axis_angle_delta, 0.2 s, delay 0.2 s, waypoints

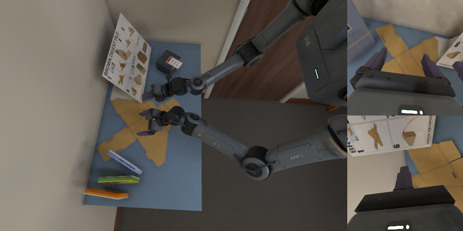R 681 -26 970, 85 2 -53, -53 -5 -85, 0. L 683 125 964, 79 1 -62, 1 -100 0, 94. Base. Camera 529 421 1828, 0 -38 -93, -100 -5 2

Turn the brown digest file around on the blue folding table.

right position: 0.0 0.0 -3.7; rotation: 0.94 -0.31 -0.13 0.5
left position: 0.0 0.0 -3.7; rotation: 0.94 0.35 -0.01 0.5
base: 0.0 0.0 0.0
